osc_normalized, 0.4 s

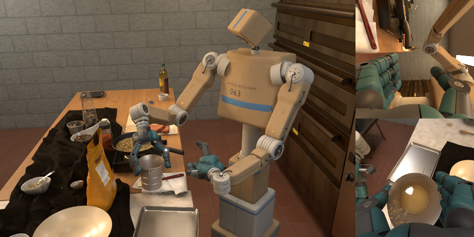R 648 -137 225, 32 58 -75, 87 -48 0, 113, tips 0 -73 180, 43 65 183, 14 65 183, -14 65 183, -43 65 183. L 392 -69 192, -52 -85 -2, -5 0 100, 86, tips 0 58 181, 43 -53 184, 14 -53 184, -14 -53 184, -43 -53 184. Camera 1466 777 953, -68 -62 -38, -67 75 -3

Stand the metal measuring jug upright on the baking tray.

[0.223, 0.427, -0.174, -0.010, 0.018, -0.012, -0.25, 0.000, 0.000, 0.000, 0.000, 0.000, 0.000, 0.000, 0.000, 0.000, 0.000, 0.000, 0.000, 0.000, 0.000, 0.000, -0.026, 0.392, 0.230, -0.014, -0.130, 0.108, -0.10, 0.000, 0.000, 0.000, 0.000, 0.000, 0.000, 0.000, 0.000, 0.000, 0.000, 0.000, 0.000, 0.000, 0.000, 0.000]
